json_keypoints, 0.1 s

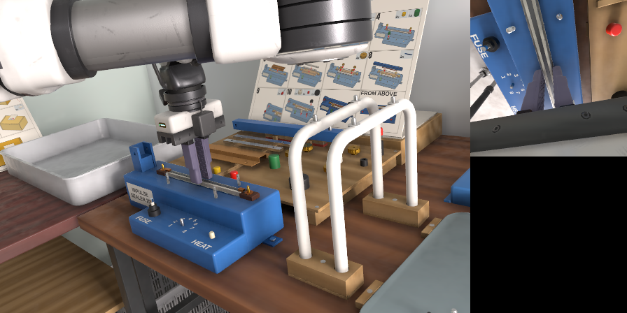R 608 38 56, 0 0 -100, 99 -13 0, 14. Base. Camera 113 -473 328, 71 62 -33, 60 -78 -15
{"arm": {"points": [608.9, 38.2, 176.3, 591.7, 40.2, 56.3, 625.1, 35.8, 56.2]}, "base": [0.0, 0.0, 0.000]}

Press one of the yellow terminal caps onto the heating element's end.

{"arm": {"points": [610.6, 39.2, 181.3, 591.0, 41.6, 61.3, 629.3, 36.5, 61.2]}, "base": [0.0, -0.1, 0.000]}
